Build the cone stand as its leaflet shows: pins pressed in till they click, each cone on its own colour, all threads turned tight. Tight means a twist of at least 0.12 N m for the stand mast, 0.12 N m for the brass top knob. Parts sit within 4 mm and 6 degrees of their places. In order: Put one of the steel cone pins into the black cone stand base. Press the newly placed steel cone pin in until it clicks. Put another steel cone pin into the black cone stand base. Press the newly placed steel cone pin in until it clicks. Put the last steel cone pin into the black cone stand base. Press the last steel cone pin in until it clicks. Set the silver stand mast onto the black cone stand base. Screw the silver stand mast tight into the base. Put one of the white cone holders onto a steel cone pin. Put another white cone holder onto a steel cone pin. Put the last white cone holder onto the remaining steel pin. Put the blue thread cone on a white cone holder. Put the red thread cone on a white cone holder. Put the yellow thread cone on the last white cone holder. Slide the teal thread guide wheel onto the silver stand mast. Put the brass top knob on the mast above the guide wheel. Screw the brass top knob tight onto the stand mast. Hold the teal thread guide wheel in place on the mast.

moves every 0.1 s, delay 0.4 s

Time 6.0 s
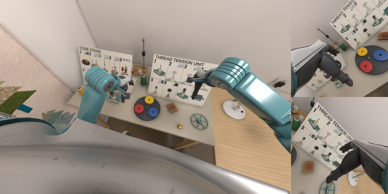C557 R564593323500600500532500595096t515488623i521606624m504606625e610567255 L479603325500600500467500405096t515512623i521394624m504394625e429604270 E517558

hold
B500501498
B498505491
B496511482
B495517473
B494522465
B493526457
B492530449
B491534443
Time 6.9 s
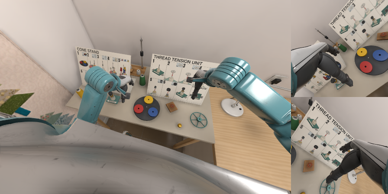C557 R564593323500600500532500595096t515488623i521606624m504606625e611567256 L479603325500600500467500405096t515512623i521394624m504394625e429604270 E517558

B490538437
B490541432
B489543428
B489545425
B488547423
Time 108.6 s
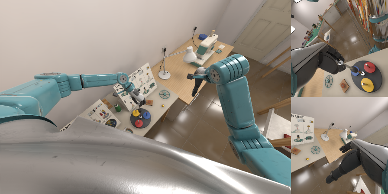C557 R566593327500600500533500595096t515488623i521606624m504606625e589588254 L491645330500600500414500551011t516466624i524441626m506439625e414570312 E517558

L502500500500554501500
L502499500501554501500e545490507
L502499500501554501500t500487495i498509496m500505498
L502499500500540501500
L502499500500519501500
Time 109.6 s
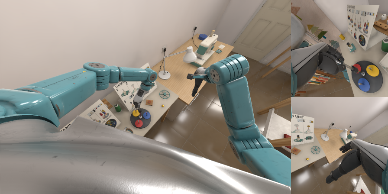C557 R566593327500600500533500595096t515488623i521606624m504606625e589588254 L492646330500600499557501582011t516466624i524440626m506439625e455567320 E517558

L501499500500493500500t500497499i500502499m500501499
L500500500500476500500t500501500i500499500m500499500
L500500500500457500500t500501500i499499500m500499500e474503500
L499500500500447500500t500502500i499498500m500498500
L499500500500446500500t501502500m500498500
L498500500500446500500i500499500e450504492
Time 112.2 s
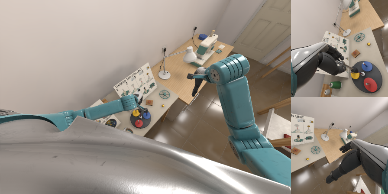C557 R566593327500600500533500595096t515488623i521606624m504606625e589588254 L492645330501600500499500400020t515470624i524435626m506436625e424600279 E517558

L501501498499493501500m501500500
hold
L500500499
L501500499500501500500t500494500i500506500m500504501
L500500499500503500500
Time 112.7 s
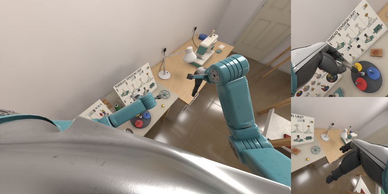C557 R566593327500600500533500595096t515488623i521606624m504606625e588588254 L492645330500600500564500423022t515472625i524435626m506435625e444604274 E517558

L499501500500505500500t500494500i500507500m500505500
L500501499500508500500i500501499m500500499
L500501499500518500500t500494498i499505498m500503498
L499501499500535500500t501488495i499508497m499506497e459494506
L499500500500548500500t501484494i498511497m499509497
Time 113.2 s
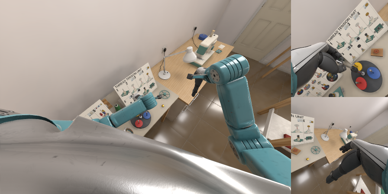C557 R566593327500600500533500595096t515488623i521606624m504606625e588588254 L492645329500600500563500422015t515468625i524438626m507438626e443604274 E517558

L499500500500553500500
L499499500500554500500m500506498
L499499500499554500500e450467525
L499500500499553499500
L499500500499553499500
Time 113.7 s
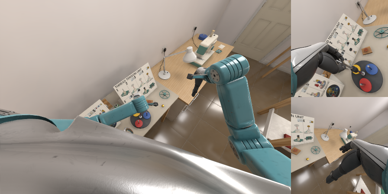C557 R566593327500600500533500595096t515488623i521606624m504606625e588588254 L492646329500600500520500402012t516466624i524439626m506439625e428602277 E517558

L499500499499552499500
L499500499499549499500
L500500500499545500500e501464538
L499500501499541500500
L499499501499539500500t501488496i499508497m500506498
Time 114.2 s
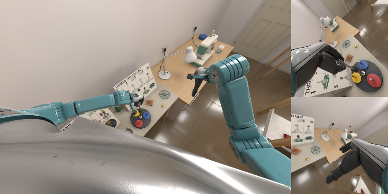C557 R566593327500600500533500595096t515488623i521606624m504606625e589588254 L491646329499600500423500436012t516466624i524439626m506439625e404581294 E517558

L499500501499540500500t501486495i499509496m500507497
L500500501500545500500
L500499501500549500500i498510497
L500499500500552500500
L501499500500553500500
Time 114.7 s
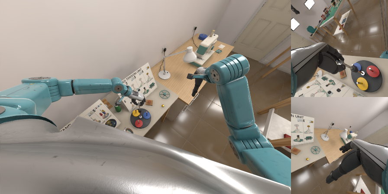C557 R566593327500600500533500595096t515488623i521606624m504606625e588588254 L491646330499600500401499510012t515466624i524439626m506439625e409569309 E517558

L501499500500554500500
L501499500500554501500e552494515
L501499500500553501500
L501499500501553501500e546490508
L501499499501554500500
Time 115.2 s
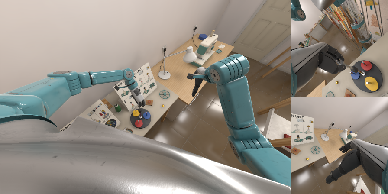C557 R566593327500600500533500595096t515488623i521606624m504606625e588588254 L491646330501600500448500586012t515466624i524440626m506439625e431571317 E517558

L501499500501549500500
L501499500500530501500
hold
Lt500487496i498508497m500504499
Lt500489497i498507498m500503499
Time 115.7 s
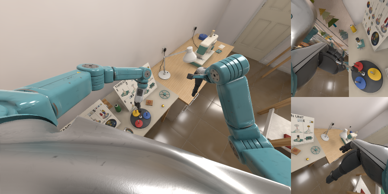C557 R566593327500600500533500595096t515488623i521606624m504606625e588588254 L492646330501600499542500591012t515467624i524440626m506440625e453567319 E517558

hold
hold
L500499500
L500498500
hold
hold
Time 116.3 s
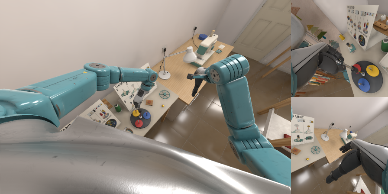C557 R566593327500600500533500595096t515488623i521606624m504606625e589588254 L492646330500600499557501582012t515467624i524440626m506440625e455567319 E517558

L500499500500498500500t500492498i499505498m500503499
L500499500500493500500t500498500i500502500m500501500
L499499500501476500500t500501500i500499500m500499500e486500502
L499499500501457500500t500501500i500498500m500499500
L499500500500448499500t501502500i500498500m500498500
L498501500499446499500t501502500i500497500m500498500e456505495
L498500500500445500500t501503500i500497500m500497500
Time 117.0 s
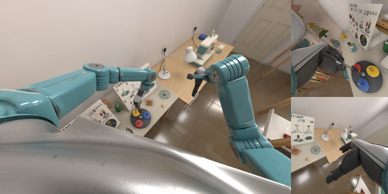C557 R566593327500600500533500595096t515488623i521606624m504606625e588588254 L492645330500600500543500590014t515468625i524439626m506439626e452567320 E517558

L499500500500445500500
L499500499500446499500
L499500499500447499500e451498483
L499500499500449499500
L499501499500452499500
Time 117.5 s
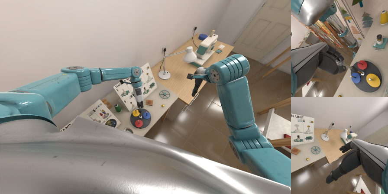C557 R566593327500600500532500595096t515488623i521606624m504606625e588588254 L491645330499600500448499586021t516471625i524435626m506435626e429569317 E517558

L499501498500456499500i500500499
L500500497500459499500e478507480
L501500497500460499500e484522471
L501500498500459500500
L501500499501457500500
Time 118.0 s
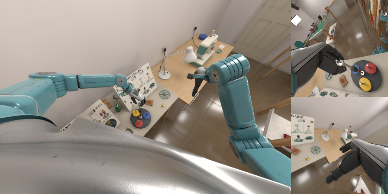C557 R566593327500600500533500595096t515488623i521606624m504606625e589588254 L491645330499600500401499511022t516472625i524434626m506435626e408567310 E517558

L501500500501454500500
L500501500501449500500
L501501500501446500500
L501500500501445501500
L501500500500445501500
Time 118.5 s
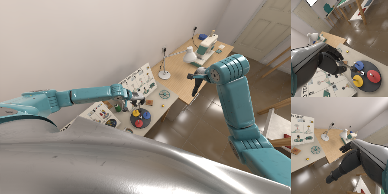C557 R566593327500600500533500595096t515488623i521606624m504606625e589588254 L491645329500600499421499439022t516472625i524435625m506434626e404581294 E517558

L501501499500445501500
L501501499500445501500
L501501499500445501500e563514489
L502501498499456501500
L502500498499477502500
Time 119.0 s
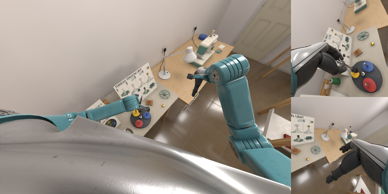C557 R566593327500600500533500595096t515488623i521606624m504606625e589588254 L491645330501600500509500400022t516472625i524435625m506434626e424600278 E517558

hold
L500501499500499501500
hold
L501500499
hold
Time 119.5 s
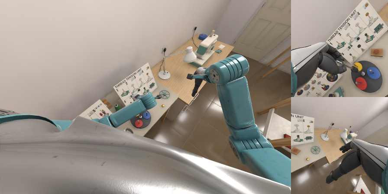C557 R566593327500600500533500595096t515488623i521606624m504606625e588588254 L492645330500600500564500424022t516472625i524435625m506434626e444604274 E517558

Lt499497499i500501500m500503499
L500500500500502500500t499494499i500504500m500506499
L500501501500504500500t500495500
L500501501500506500500i500504500m500505500
L500501500500511500500t500502500i500505500m500499500
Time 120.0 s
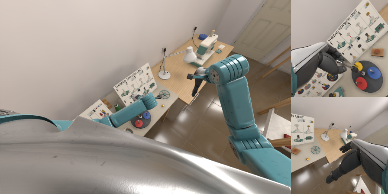C557 R566593327500600500533500595096t515488623i521606624m504606625e588588254 L492646329500600500565500424022t516472625i524435625m506435626e444604274 E517558

L500501500500527500500t500498500i500501500m500501500
L500500500499543500500t501489497i499504499m500504498e451491509
L499500499499551499500t502481494i498507497m500509496
L499500500500553499500t502480492i498510496m500510495
L499499500500553499500t501481493e447471522
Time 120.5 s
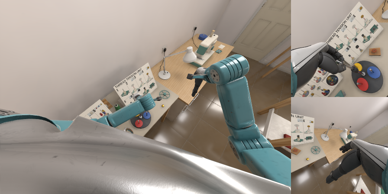C557 R566593327500600500533500595096t515488623i521606624m504606625e588588254 L492646330499600500546500411015t515469624i524439626m506438625e437604275 E517558

L500499500500553499500t500481493i498511496m499510496
L500499500499554499500
L500499500499554500500
L500499500499550499500
L500499500499546499500
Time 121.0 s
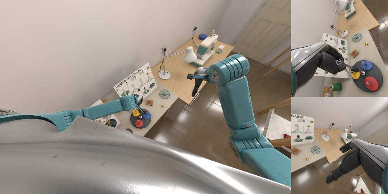C557 R566593327500600500533500595096t515488623i521606624m504606625e589588254 L491646329499600500462500408011t517466624i524439625m507440625e415595283 E517558

L499499501499543499500e505466535
L499499501499540500500
L499499502500538500500
L500499501500542500500
L500499501499547500500
